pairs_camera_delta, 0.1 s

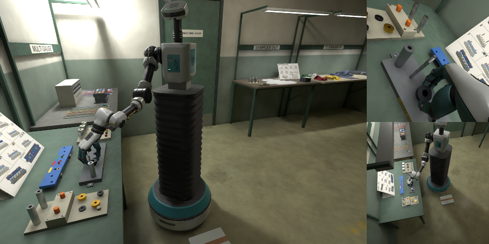R -442 186 896, 0 93 38, -67 28 -69, 29, tips 16 24 124, 24 69 125, 6 67 125, -10 43 56, -22 42 51. Base. Camera 555, 0 -93 -38

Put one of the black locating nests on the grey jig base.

position x=+1 y=+5 z=+3 rotation rx=+0.1 ry=+0.0 rz=+0.0 grip=-15 thumb thumb_x=+4 thumb_y=+34 thumb_z=-13 index index_x=-3 index_y=-19 index_z=-6 middle middle_x=-1 middle_y=-14 middle_z=-6 ring ring_x=+0 ring_y=-1 ring_z=+0 little little_x=+1 little_y=-1 little_z=+1 | base forward=+0 left=+0 turn_left=+0.0
